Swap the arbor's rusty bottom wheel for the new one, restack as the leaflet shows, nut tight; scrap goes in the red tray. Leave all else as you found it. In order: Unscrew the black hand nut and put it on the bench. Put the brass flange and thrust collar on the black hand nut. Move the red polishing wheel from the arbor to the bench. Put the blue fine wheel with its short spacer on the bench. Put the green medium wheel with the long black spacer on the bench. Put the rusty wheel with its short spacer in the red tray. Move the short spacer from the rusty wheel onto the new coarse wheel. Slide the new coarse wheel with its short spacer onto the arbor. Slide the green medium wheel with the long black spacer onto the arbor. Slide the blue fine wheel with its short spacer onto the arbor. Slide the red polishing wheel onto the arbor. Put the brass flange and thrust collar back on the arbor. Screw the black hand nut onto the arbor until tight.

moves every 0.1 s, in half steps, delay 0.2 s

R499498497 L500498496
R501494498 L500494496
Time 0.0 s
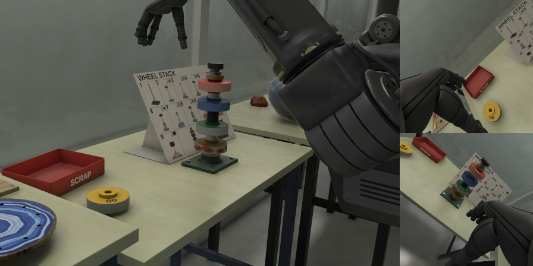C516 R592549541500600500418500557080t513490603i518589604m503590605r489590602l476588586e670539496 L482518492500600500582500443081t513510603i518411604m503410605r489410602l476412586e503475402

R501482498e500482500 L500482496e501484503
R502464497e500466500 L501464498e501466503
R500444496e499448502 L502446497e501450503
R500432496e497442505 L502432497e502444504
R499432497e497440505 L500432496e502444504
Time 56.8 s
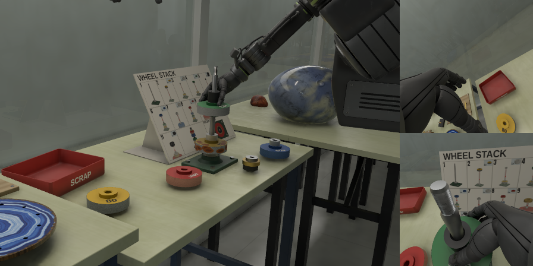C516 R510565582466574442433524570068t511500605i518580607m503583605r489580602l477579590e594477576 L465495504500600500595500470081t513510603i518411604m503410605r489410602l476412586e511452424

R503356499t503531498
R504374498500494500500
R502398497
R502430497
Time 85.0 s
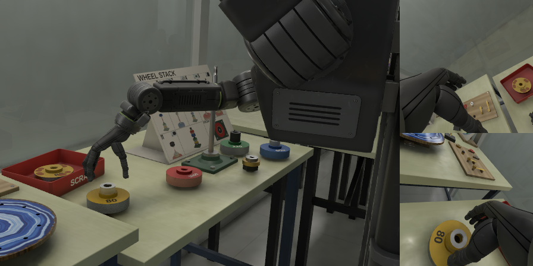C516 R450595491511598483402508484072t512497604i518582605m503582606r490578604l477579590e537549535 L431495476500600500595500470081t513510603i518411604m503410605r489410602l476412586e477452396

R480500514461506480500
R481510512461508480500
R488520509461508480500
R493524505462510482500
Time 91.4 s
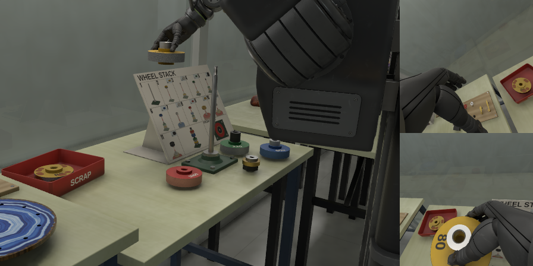C516 R475528554468573440430525567068t512500605i518579606m503583605r490581602l477578591e580499551 L431495476500600500595500470081t513510603i518411604m503410605r489410602l476412586e477452396

hold
B498497500
B492488500
B484476500
B477464500
B471456500
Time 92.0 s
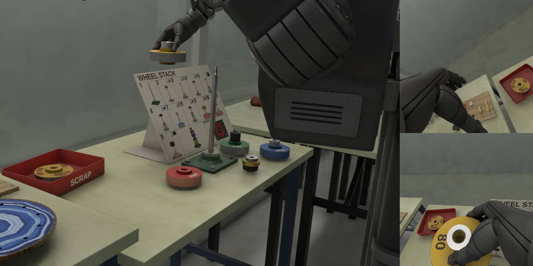C516 R477528555469574440430525567068t512500605i518579606m503583605r490581602l477578591e582499552 L432496478501600500595499470081t513510603i518411604m503410605r489410602l476412586e479452397

B468451500
Rt503531498i499485501m499487500 B468451500
B471455500
B476463500
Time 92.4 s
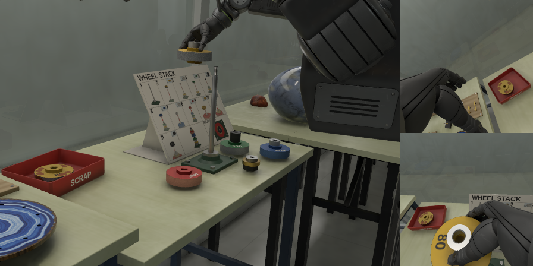C516 R497528571468573440430524567068t512500605i518579606m503583605r490581602l477578591e599499565 L452495494500600500595500470081t513510603i518411604m503410605r489410602l476412586e496452411

B483474500
B491486500
hold
hold
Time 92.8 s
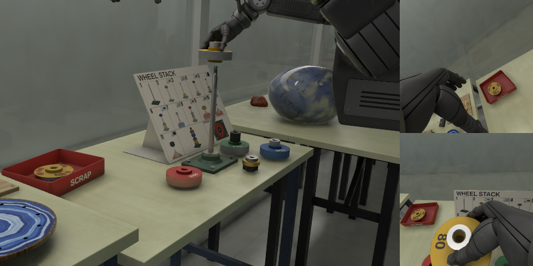C516 R510528582468573440430524567068t513500605i517579606m502582606r490581602l477578591e613500578 L465495504500600499595500470081t513510603i518411604m503410605r489410602l476412586e510452422

hold
hold
hold
Rt501532498m501488499r500495501
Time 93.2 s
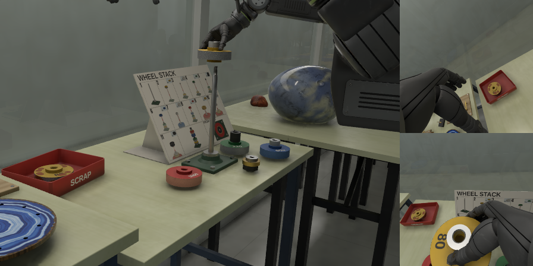C516 R509528581469573440430525567068t513500605i517579606m502582606r490581602l477578591e614500579 L464496503501600500595500470081t513510603i518411604m503410605r489410602l476412586e511452423

hold
hold
R502504497503500499500
R505512499504500500500
